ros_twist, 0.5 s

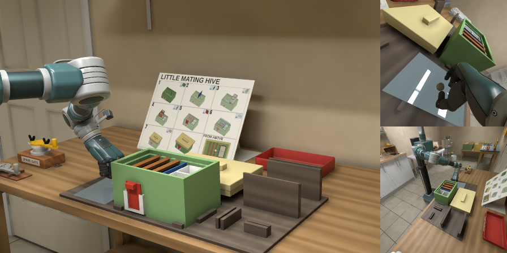R 575 -141 31, 6 0 -100, -1 -100 0, 20, tips 16 23 107, 17 71 107, 6 43 74, -10 40 66, -21 39 59. Base. Camera -405 -1173 553, 77 59 -25, 60 -80 -4

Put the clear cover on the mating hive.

twist: {linear: {x: 0.002, y: 0.000, z: -0.020}, angular: {x: 0.00, y: 0.00, z: 0.00}}
gripper: {position: 0.019}
thumb: {thumb_x: 0.000, thumb_y: 0.000, thumb_z: 0.000}
index: {index_x: 0.000, index_y: 0.000, index_z: 0.000}
middle: {middle_x: 0.000, middle_y: 0.000, middle_z: 0.000}
ring: {ring_x: 0.000, ring_y: 0.000, ring_z: 0.000}
little: {little_x: 0.000, little_y: 0.000, little_z: 0.000}
cmd_vel: {linear: {x: 0.000, y: 0.000}, angular: {z: 0.000}}
